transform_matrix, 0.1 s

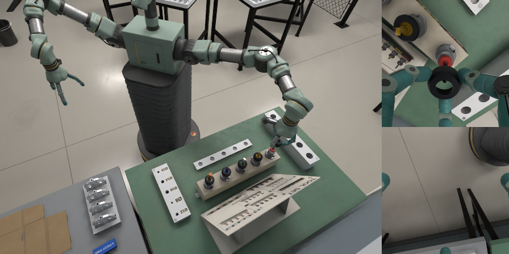R 397 -334 238, 0 0 -100, 0 100 0, 142, tips 0 -82 147, 71 41 147, -71 41 147. L 332 721 203, 0 0 -100, -87 -49 0, 36, tips 0 26 146, 24 -14 146, -21 -13 146. Base. Camera 972 519 1044, -56 -19 -80, -32 95 1
right matrix: -1.000 0.000 -0.002 0.397 0.000 1.000 0.001 -0.334 0.002 0.001 -1.000 0.238; gripper: 0.142; thumb: 0.000 -0.082 0.147; index: 0.071 0.041 0.147; middle: -0.071 0.041 0.147
left matrix: 0.493 -0.870 0.003 0.332 -0.870 -0.493 0.000 0.721 0.002 -0.002 -1.000 0.203; gripper: 0.036; thumb: 0.000 0.026 0.146; index: 0.024 -0.014 0.146; middle: -0.021 -0.013 0.146
base: 0.000 0.000 0.000

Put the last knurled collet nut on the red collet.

left matrix: 0.493 -0.870 0.003 0.332 -0.870 -0.493 0.000 0.721 0.002 -0.002 -1.000 0.171; gripper: 0.022; thumb: 0.000 0.018 0.143; index: 0.014 -0.007 0.142; middle: -0.011 -0.006 0.142
